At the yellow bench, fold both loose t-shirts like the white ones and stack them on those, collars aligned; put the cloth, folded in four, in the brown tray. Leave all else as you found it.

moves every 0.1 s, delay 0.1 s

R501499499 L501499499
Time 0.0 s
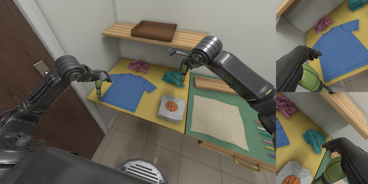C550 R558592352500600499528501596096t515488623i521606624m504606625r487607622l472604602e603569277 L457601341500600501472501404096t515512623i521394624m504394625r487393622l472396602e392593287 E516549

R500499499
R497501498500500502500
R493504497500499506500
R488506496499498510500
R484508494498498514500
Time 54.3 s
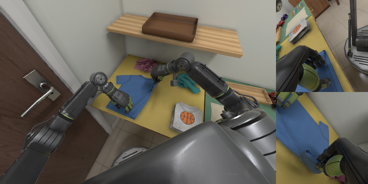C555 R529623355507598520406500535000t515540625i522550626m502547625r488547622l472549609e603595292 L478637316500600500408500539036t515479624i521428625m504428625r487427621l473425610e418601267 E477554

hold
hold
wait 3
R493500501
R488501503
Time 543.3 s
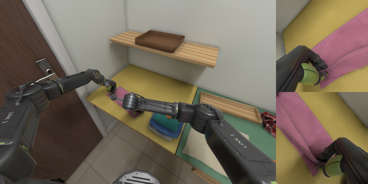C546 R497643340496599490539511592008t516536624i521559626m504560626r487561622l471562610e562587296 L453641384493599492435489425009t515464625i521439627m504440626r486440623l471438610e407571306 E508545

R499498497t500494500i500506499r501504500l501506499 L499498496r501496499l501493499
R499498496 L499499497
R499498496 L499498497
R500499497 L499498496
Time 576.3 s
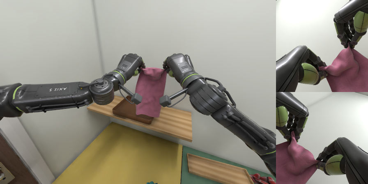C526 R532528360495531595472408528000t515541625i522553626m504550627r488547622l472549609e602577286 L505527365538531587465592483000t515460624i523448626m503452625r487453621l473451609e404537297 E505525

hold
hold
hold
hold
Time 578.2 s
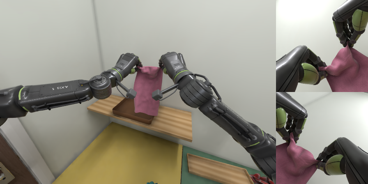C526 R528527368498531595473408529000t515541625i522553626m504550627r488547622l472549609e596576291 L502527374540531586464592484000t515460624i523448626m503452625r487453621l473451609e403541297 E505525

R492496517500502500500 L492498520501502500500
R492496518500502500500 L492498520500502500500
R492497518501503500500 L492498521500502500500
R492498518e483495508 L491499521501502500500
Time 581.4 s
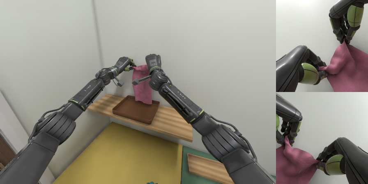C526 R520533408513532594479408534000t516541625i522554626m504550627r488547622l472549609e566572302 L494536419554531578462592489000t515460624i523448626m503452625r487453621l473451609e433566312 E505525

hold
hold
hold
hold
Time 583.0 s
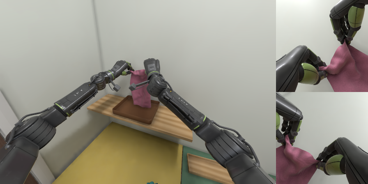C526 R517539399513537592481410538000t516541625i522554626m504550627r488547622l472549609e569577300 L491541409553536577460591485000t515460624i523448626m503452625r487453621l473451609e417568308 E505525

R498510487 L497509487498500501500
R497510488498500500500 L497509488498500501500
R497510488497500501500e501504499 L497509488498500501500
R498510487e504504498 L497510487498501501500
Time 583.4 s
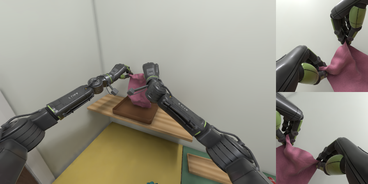C526 R515543394512539591482411541000t516541625i522554626m504550627r488547622l472549609e570581300 L489546404552539576459590482000t515460624i523448626m503452625r487453621l473451609e410567305 E505525

R498509487498500501500e502506498 L497509487498501501500
R497510488498500501500 L497510488498500501500
R497511488498500501500 L497510489498500501500
R498511489497500501500 L498511489497500501500
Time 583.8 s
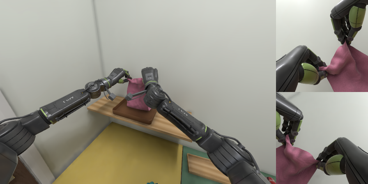C526 R513549389511542590483412544000t516541625i522554626m504550627r488547622l472549609e571584299 L487551399552542574458588479000t515460624i523448626m503452625r487453621l473451609e405568302 E505525

R499512490497500501500 L498511489497500501500
R499511490498500501500 L498510489498500502500
R498511490498500501500 L498511489498500502500
R498512489497500501500 L497510490498500501500
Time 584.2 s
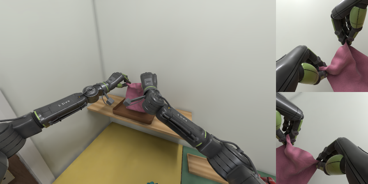C526 R512554385511546588484413547000t516541625i522554626m504550627r488547622l472549609e572588297 L486557395552546572457587476000t515460624i523448626m503452625r487453621l473451609e400567299 E505525

R498512489497500501500 L498511490497500501500
R498511490497500501500 L498511490497500501500
R498511490 L498511490498500501500
R498511490498500501500e501505498 L498512490498500501500
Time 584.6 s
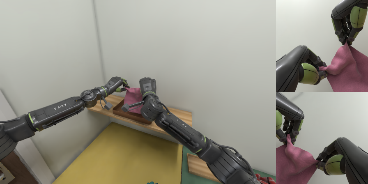C526 R510560381510550586486415551000t516541625i522554626m504550627r488547622l472549609e572591296 L485562391551549570456585472000t515460624i523448626m503452625r487453621l473451609e397566297 E505525

R499514490497500501500 L498513490497500502500
R499514490497500501500 L498514490497500502500
R499515491496501501500 L498514490497500501500
R498515491496500501500 L498515491496500501500
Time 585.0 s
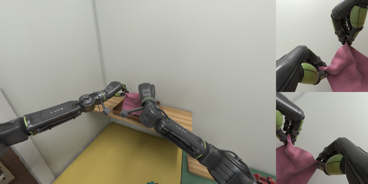C526 R509567377509553584487417554000t516541625i522554626m504550627r488547622l472549609e572595295 L483569387550553569454583469000t515460624i523448626m503452625r487453621l473451609e394566294 E505525

R498515491497500501500 L498515491497500502500
R498516491497500502500 L498514490497501502500
R498515490497500502500 L498515491497500501500
R499514491497500501500e501506497 L499514491497500501500e497500497
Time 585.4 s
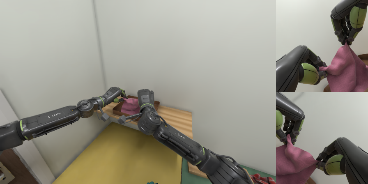C526 R508574373508558581489420558000t516541625i522554626m504550627r488547622l472549609e571599293 L482576384549558565452580465000t515460624i523448626m503452625r487453621l473451609e391567292 E505525

R500508494 L499508494e499499499
hold
hold
hold
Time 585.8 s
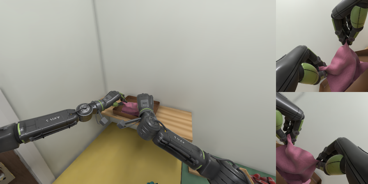C526 R507579371508560580489421560000t516541625i522554626m504550627r488547622l472549609e572601292 L481581382548560564452579463000t515460624i523448626m503452625r487453621l473451609e390567291 E505525

hold
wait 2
R503489503502500499500 L503489503502500500500
R505480508504500499500 L505480508504500499500
R505476510504500499500 L505477511504500498500
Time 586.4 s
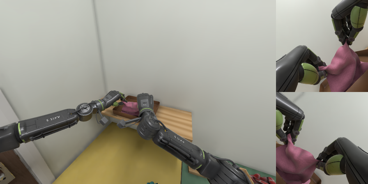C526 R507577372508559580489421560000t516541625i522554626m504550627r488547622l472549609e572600292 L481579382549559564452580463000t515460624i523448626m503452625r487453621l473451609e391567291 E505525

R505477510504500499500 L505478510504500498500
R505476510504500498500 L505477510504500499500
R505477509504500498500 L505476510504500499500
R505476509505500499500e502485506 L505476509505500498500
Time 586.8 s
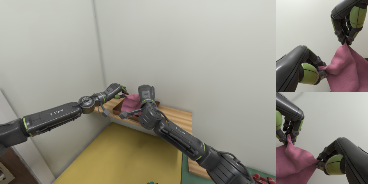C526 R509567377510554583487418555000t516541625i522554626m504550627r488547622l472549609e571595295 L483569388550554568454583468000t515460624i523448626m503452625r487453621l473451609e394566294 E505525

R506477510505500499500 L505477509505499498500
R506479511504500498500 L506480511504499499500
R506481511504500499500 L505481512504500499500
R506482512504500499500 L505483512504500499500
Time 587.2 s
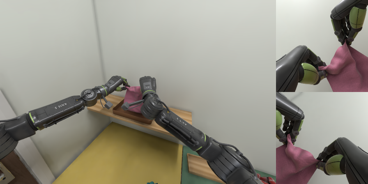C526 R511557383511548587485414550000t516541625i522554626m504550627r488547622l472549609e572589297 L485560393551548571456586474000t515460624i523448626m503452625r487453621l473451609e398566298 E505525

R506482512504500499500 L505483512503500499500
R506482511504500499500 L505482512504500498500
R506482511504500499500 L506482512504500498500
R506482512503500498500 L506483512503500499500
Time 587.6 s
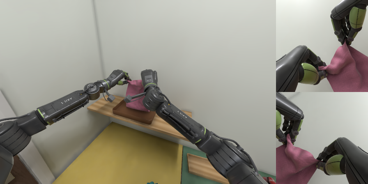C526 R513550389512543589484412545000t516541625i522554626m504550627r488547622l472549609e571584298 L487552399552543574458588479000t515460624i523448626m503452625r487453621l473451609e404567302 E505525

R506482512503500498500 L505482512504500499500
R506482511504500499500 L505482512504499499500
R506483511504500499500 L506484512503499499500
R506487510503500499500 L505485510503500499500
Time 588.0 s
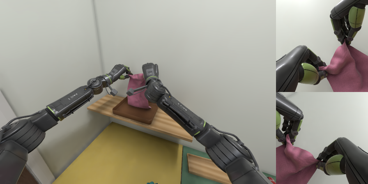C526 R515542395513538591481410540000t516541625i522554626m504550627r488547622l472549609e570580300 L489545405553538576459590483000t515460624i523448626m503452625r487453621l473451609e412568306 E505525

R505490509 L504490509502500499500
R504492508501500500500e498490502 L504492508
R504493508502500500500 L504492508502500500500
R505492508 L504491508e522503507
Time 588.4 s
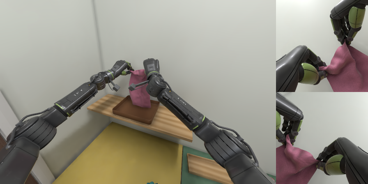C526 R517538400513536592480410538000t516541625i522554626m504550627r488547622l472549609e569576301 L491540410554536577461591485000t515460624i523448626m503452625r487453621l473451609e419568309 E505525

R505492508501500500500 L504493508502500500500
R505492507502500499500 L504492508
R504492507 L504492508501499499500
R504492508 L504491508502499499500
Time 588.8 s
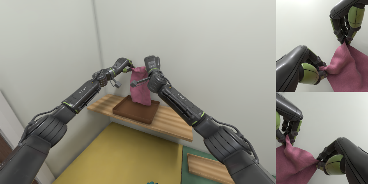C526 R518535404513533593480409536000t516541625i522554626m504550627r488547622l472549609e567573301 L493537415554534577461591488000t515460624i523448626m503452625r487453621l473451609e427568311 E505525

R504492507501500500500 L504493507
R503495503 L503495503
R502498500501500500500
hold
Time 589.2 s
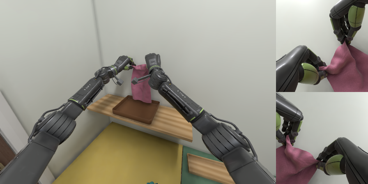C526 R519532408513532594479408535000t516541625i522554626m504550627r488547622l472549609e565570302 L494535419554532578462592489000t515460624i523448626m503452625r487453621l473451609e434566313 E505525

hold
hold
hold
R502499497 L501499497
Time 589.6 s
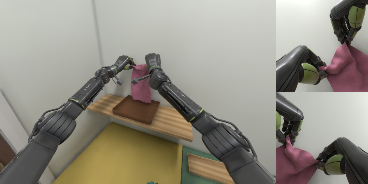C526 R520532408513532594479408534000t516541625i522554626m504550627r488547622l472549609e565570302 L494534419554532578462592489000t515460624i523448626m503452625r487453621l473451609e434566313 E505525

R503498497 L502498496
hold
hold
hold
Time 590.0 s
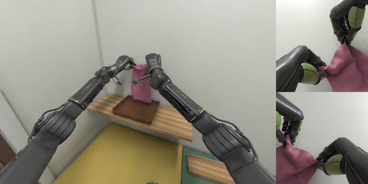C526 R520532408513532594479408534000t516541625i522554626m504550627r488547622l472549609e566571302 L494534418554532578462592489000t515460624i523448626m503452625r487453621l473451609e433566313 E505525

R501499498
hold
hold
hold
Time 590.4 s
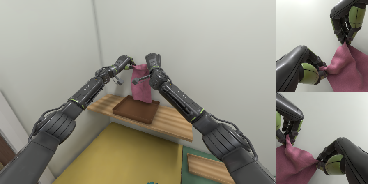C526 R520532408513532594479408534000t516541625i522554626m504550627r488547622l472549609e566571302 L494534418554532578462592489000t515460624i523448626m503452625r487453621l473451609e433566313 E505525

hold
hold
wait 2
R501501498 L500502497
R501504498 L500505497
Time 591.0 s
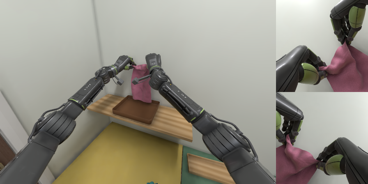C526 R520532408513532594479408534000t516541625i522554626m504550627r488547622l472549609e566571302 L494534418554532578462592489000t515460624i523448626m503452625r487453621l473451609e433566313 E505525

R501506498499500500500 L500506498499500500500
R502505498 L500506498
R502505498 L500506497
R501505498499500501500 L500505496500500501500
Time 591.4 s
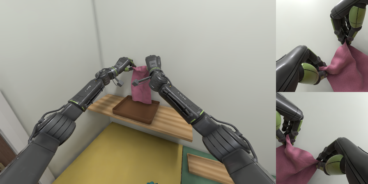C526 R520535408513533593479409535000t516541625i522554626m504550627r488547622l472549609e566572301 L494537418554533578462592488000t515460624i523448626m503452625r487453621l473451609e433567312 E505525

R499503494 L498503493499500501500
R497501489 L497501490
R498500488 L496499488
R498499488499500500500 L496499488
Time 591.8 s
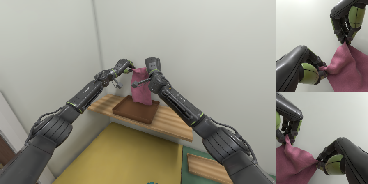C526 R519537406513534593480409536000t516541625i522554626m504550627r488547622l472549609e567574301 L493539416554534577461591487000t515460624i523448626m503452625r487453621l473451609e429569311 E505525

R498500489 L497500488499500500500
R498500489 L497500488499500501500
R498500488499500500500e504500499 L496499488499500501500
R497500487498500501500 L496499487
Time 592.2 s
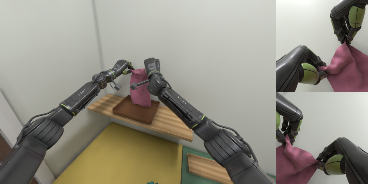C526 R518538402513535593480409537000t516541625i522554626m504550627r488547622l472549609e568576301 L492540412553535577461591486000t515460624i523448626m503452625r487453621l473451609e422570310 E505525

R497500487 L496499487499500501500
R497501487499500501500 L496500487498500501500
R497500487499500500500 L497500487
R498500488499500500500 L497500488499500500500
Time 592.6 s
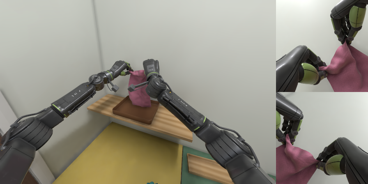C526 R516539397512537592481410539000t516541625i522554626m504550627r488547622l472549609e569577300 L490541407553537576460590484000t515460624i523448626m503452625r487453621l473451609e415568307 E505525

R500500492 L498499492
hold
L501498498500500501500
hold
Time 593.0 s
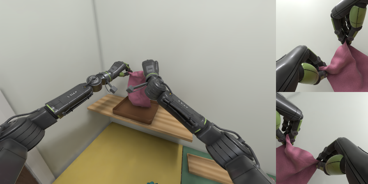C526 R515539394512538592481410539000t516541625i522554626m504550627r488547622l472549609e570578300 L489541404553538576460590483000t515460624i523448626m503452625r487453621l473451609e411567306 E505525

R501498498
hold
hold
hold
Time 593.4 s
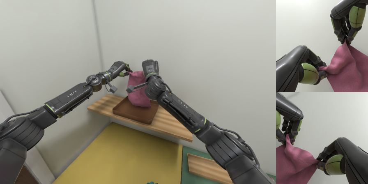C526 R515539394512538592481410540000t516541625i522554626m504550627r488547622l472549609e570578300 L489541404553538576459590483000t515460624i523448626m503452625r487453621l473451609e411566305 E505525

L501499499
R501500497499500500500 L501501498
R501504495 L500505495499500500500
R500507493499500501500 L498507493498500501500
R499509492498500501500 L498508492
